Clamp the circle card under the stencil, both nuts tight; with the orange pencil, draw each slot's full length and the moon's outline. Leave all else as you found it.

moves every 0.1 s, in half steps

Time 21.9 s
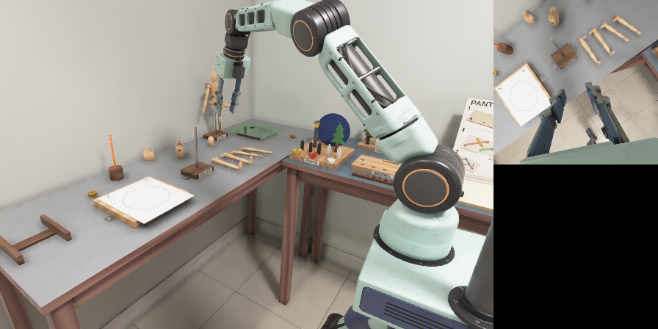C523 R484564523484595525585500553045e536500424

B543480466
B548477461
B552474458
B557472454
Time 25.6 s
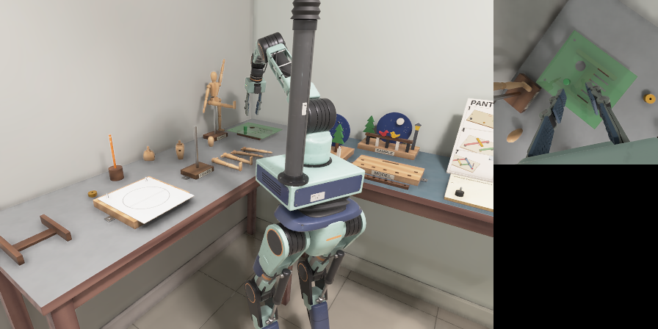C523 R509606671492596528596500529045e524518567

R462544509501490501500
R480522504
hold
hold
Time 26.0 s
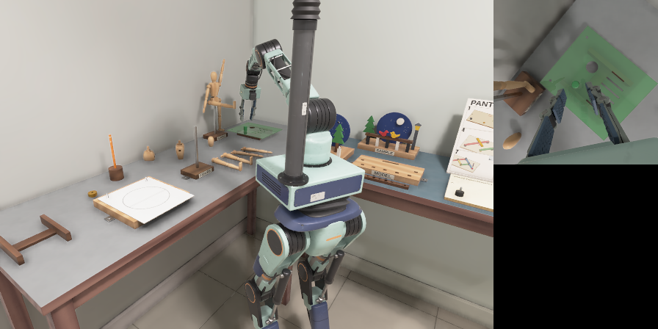C523 R504612672490596528594500533045e523523569

hold
hold
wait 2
R499498499
hold
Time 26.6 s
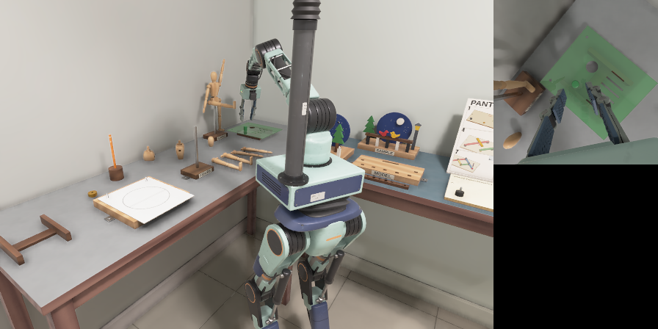C523 R504612672490596528594500533045e523522568

hold
hold
R499524507
R495546514
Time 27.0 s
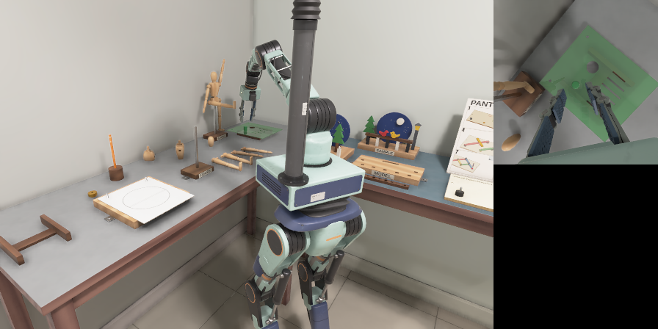C523 R504615673490596528594500533045e523524569

R494552516
R495544514
R498538511501500499500
R496536510
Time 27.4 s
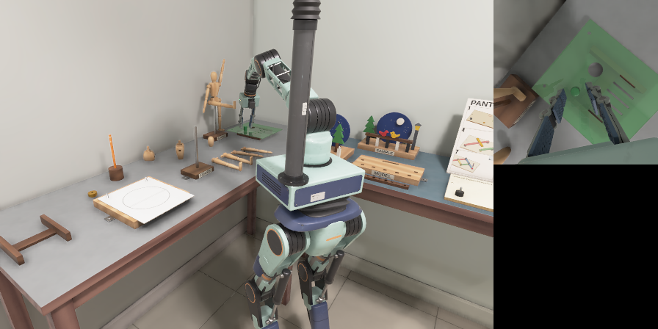C523 R503625676491596528594499533045e522532573

R497522506
hold
hold
R500500500500500500460
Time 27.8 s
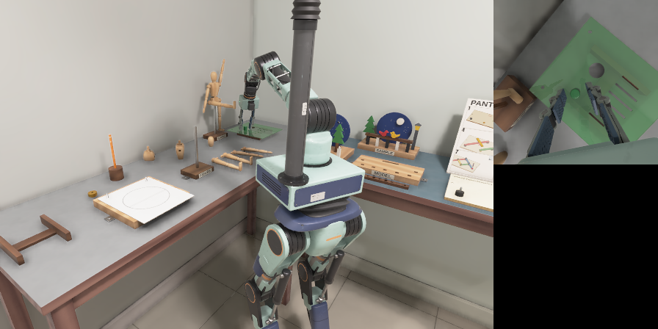C523 R503626676491596528594499533045e522534574

R499500501500500500460
R500500500500500500460
R500500500500500500464
hold
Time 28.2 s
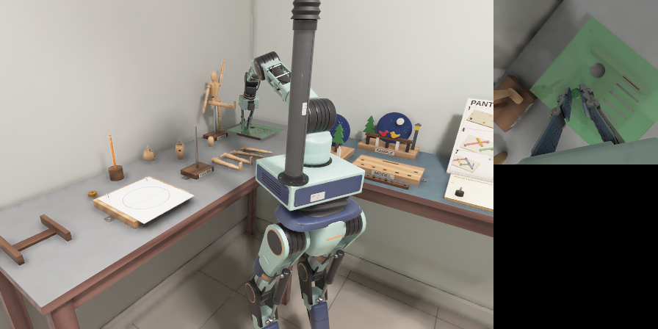C523 R503626676491596528594499533019e522534574

hold
hold
hold
R501478499
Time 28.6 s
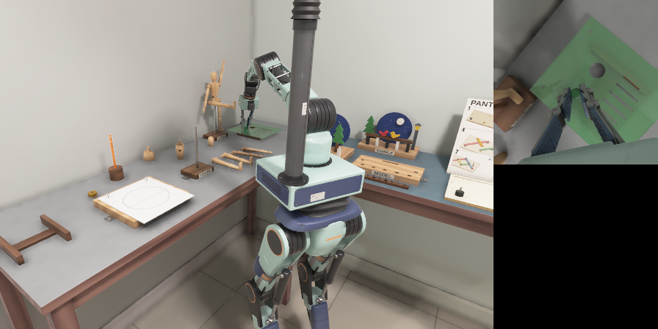C523 R503626676491596528594499533019e522534574

R504456498
R518442489
R532444480e503448479
R535452477
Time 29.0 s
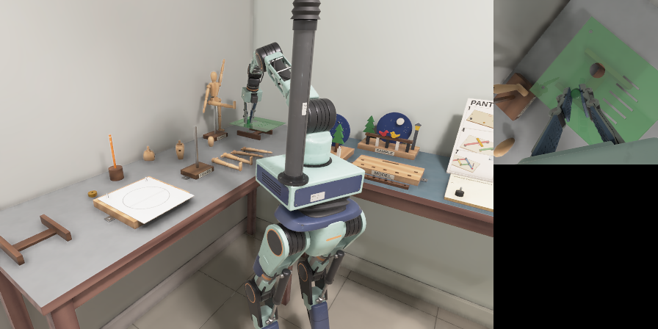C523 R507615674490595528594500533019e523526570

R528464482
R515482490
hold
R501500499
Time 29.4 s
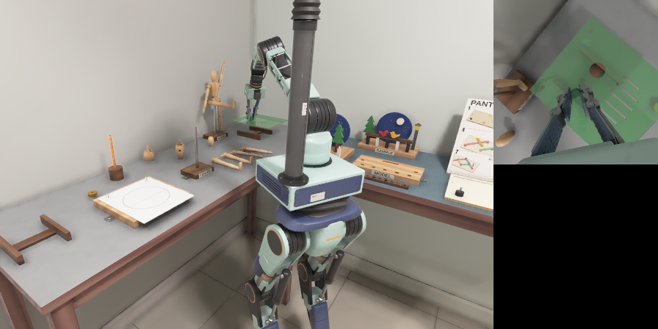C523 R510611672490596528594500533019e524520568

hold
R503496497
R516488482
R534474463
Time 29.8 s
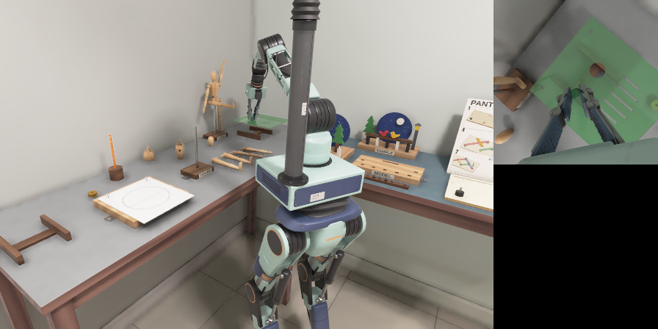C523 R512610669490596528594500533019e525518567

R553458446
R567450431
R571446424
R566446420
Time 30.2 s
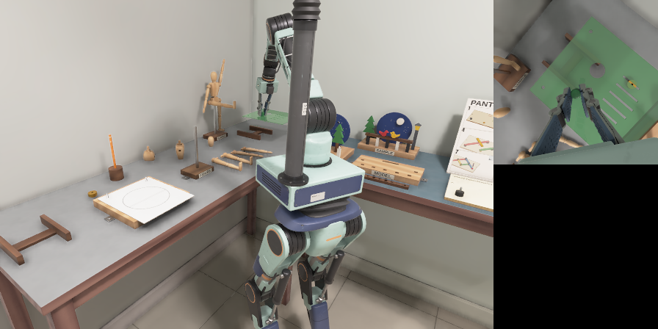C523 R526599654490595529594500534019e531501555

R553446416
R535446410
R508446401
R483448397
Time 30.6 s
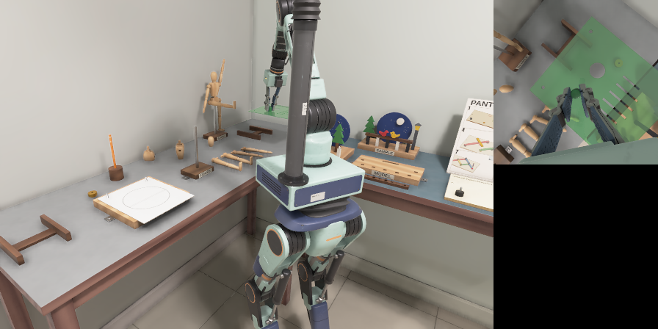C523 R531588634490595529594500533019e537486537

R458452398
R444458404
R438462407
R436460405
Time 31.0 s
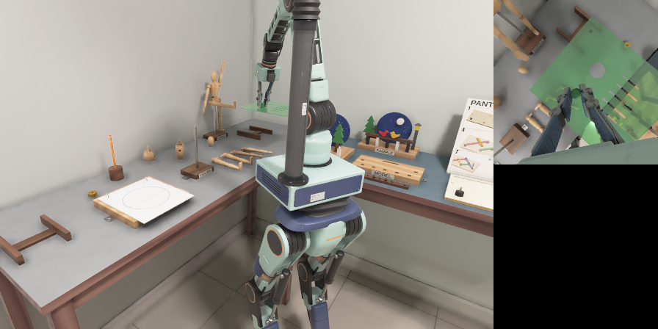C523 R520579613491595529594499533019e541477516

R434462403
R434464403
R433468408497498500500
R431470406
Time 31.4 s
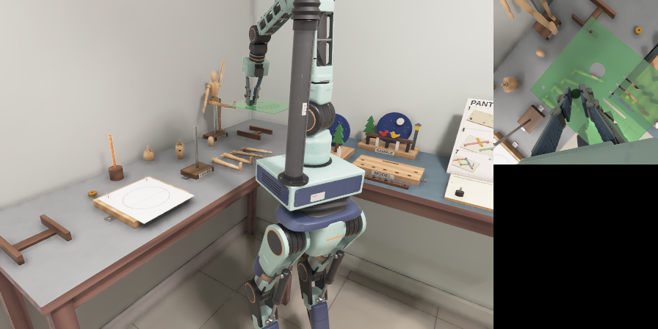C523 R505572593491595528594499534019e550473502

R429474406
R427478408
R426482409
R422484408
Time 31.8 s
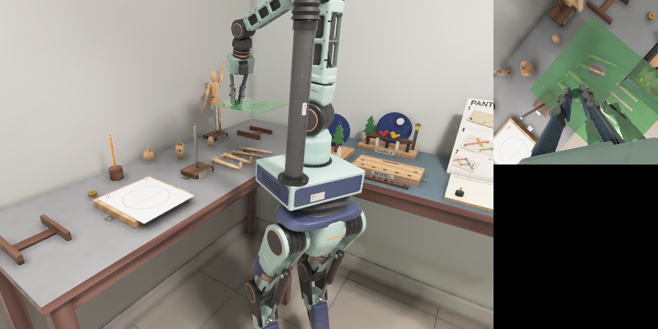C523 R490567573491596528594499534019e556473495

R422488408
R420492410
R419494411
R420498412
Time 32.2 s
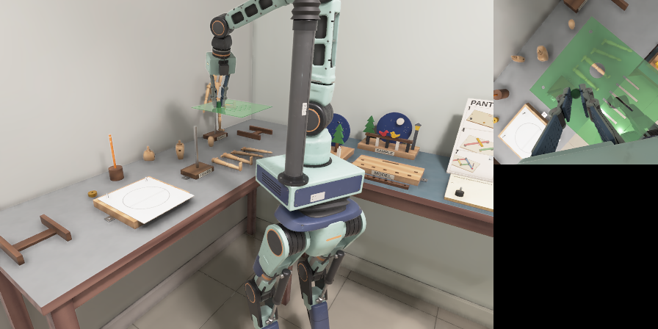C523 R472566553491595528594499534019e554473494

R419500411
R420500412
R417498413
R416500411
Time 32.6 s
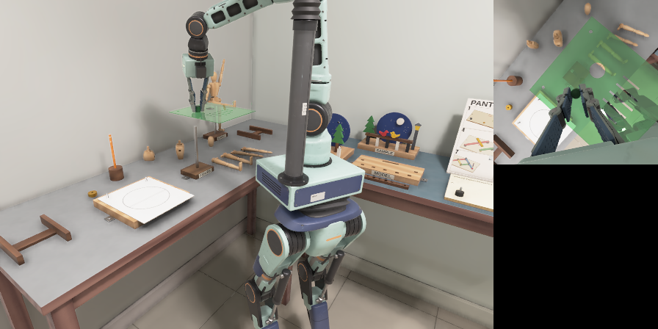C523 R455566534491596528594499534019e545474496

R419500411
R422500414
R420502412e433514495
R417510413
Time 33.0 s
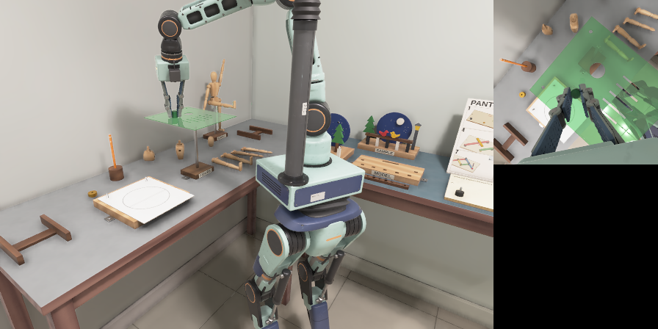C523 R437566515491596528594499534019e531476497

R422522414
R426538418
R435554426
R442568433
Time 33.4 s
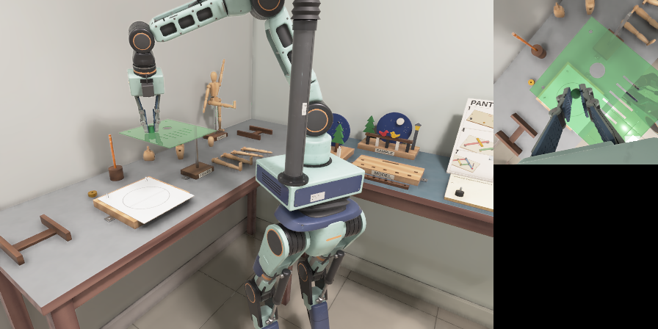C523 R422576498491595528594499534019e513483494

R448580441
R453588445
R456590448
R459590451
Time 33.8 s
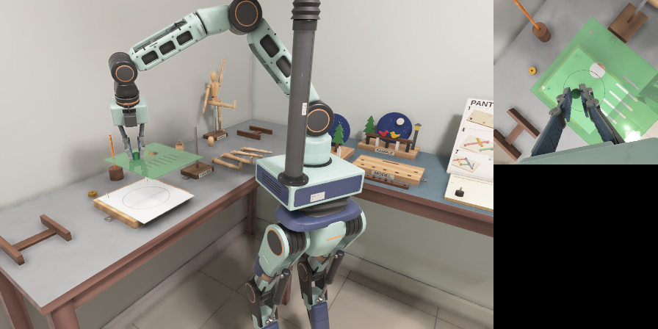C523 R412595486491595528594499534019e497493489

R464590459
R472588469
R485574484
R495558493
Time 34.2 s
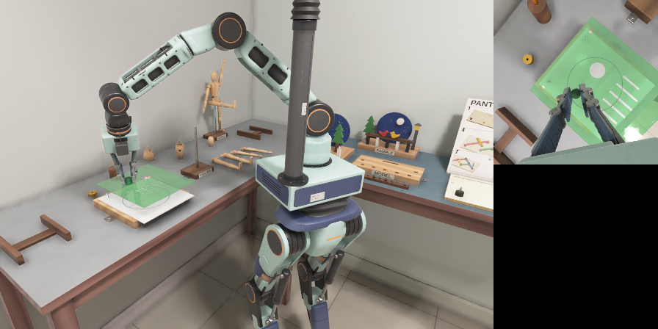C523 R407613480491595528594499534019e487503485

R501530499
R501508501
hold
hold
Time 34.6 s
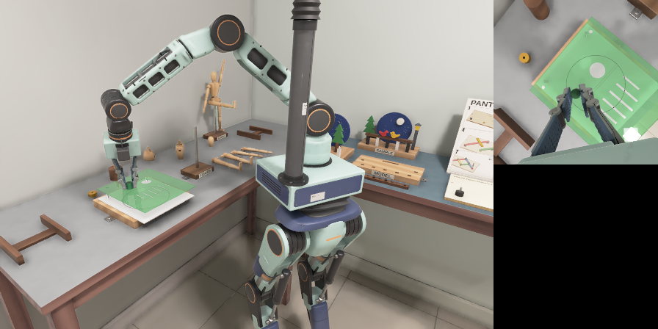C523 R407615480490596528594499534019e486504484

hold
R499502501
R496504504
R495506506
R495508506
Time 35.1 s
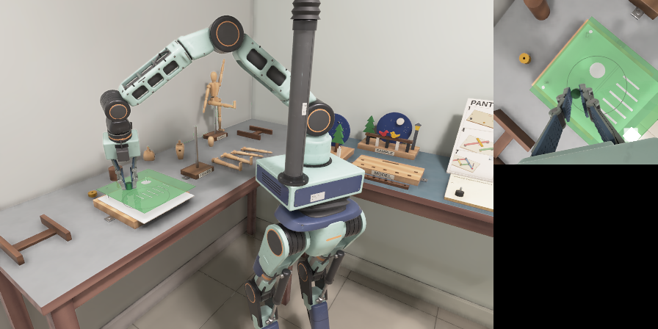C523 R406616480490596528594499534019e485505484

R496508504
R496506504503500500500
R497506506
R496508504
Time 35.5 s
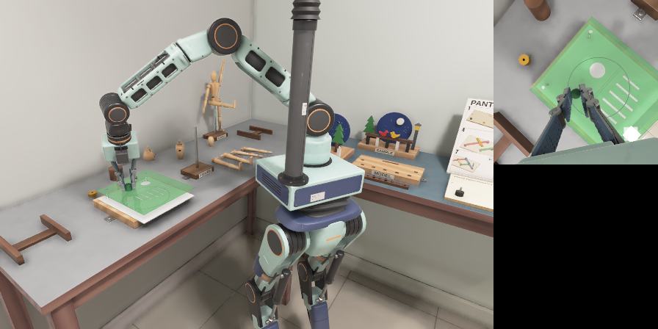C523 R405618481490595529594499534019e484506484

R496508504
R497508506
R499508504
R499508501
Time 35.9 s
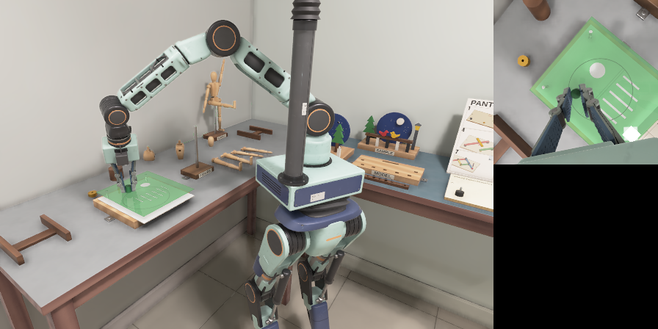C523 R404620483490595529594499534019e483508484

R500508500
R500508500
R500510500
R500510500
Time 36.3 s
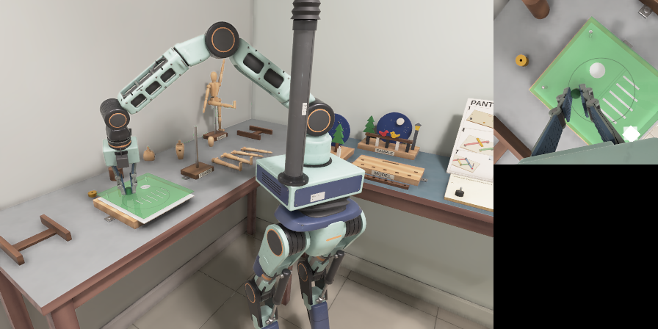C523 R404622483490595529594499534019e482509484

R500510500
R500510500
R500510500
R500508500
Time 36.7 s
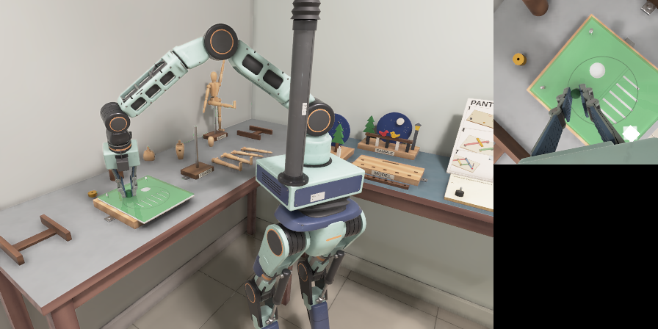C523 R404625483490595529594499534019e481510484

R500508500
R500508500
R500506500
R500500500
hold
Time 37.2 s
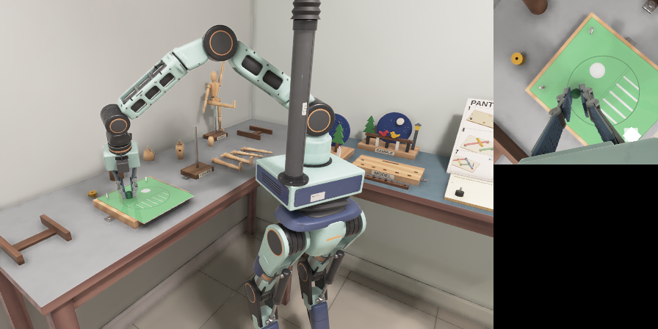C523 R404626483491595529594499534019e481510484

hold
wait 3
R500500500500500500515
hold
hold
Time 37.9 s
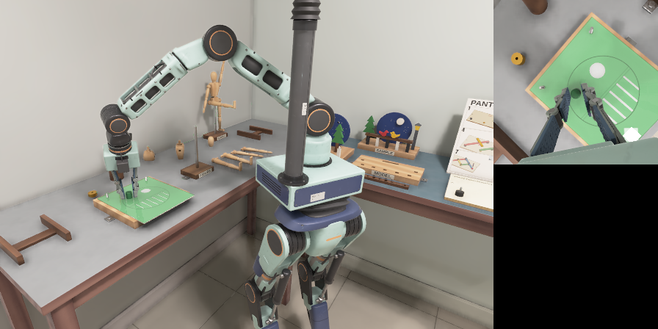C523 R404626483491595529594499534032e481510484

hold
R501500499
R503482500
R501456501500500500512
